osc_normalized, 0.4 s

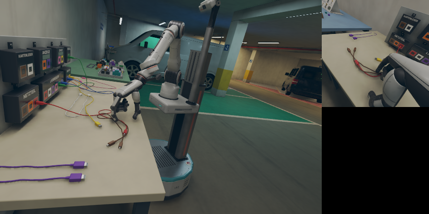R 557 421 870, -2 26 -97, 99 10 1, 49, tips 18 21 167, 21 119 173, 9 62 106, -14 57 94, -30 55 85. Base. Camera 827 1142 1210, -50 -80 -31, -86 47 18

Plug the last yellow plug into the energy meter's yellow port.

[0.055, -0.052, 0.300, 0.000, 0.000, 0.000, 0.42, 0.029, 0.025, 0.021, 0.006, -0.055, -0.009, 0.000, 0.000, 0.000, 0.000, 0.000, 0.000, 0.000, 0.000, 0.000, 0.000, 0.000, 0.000]
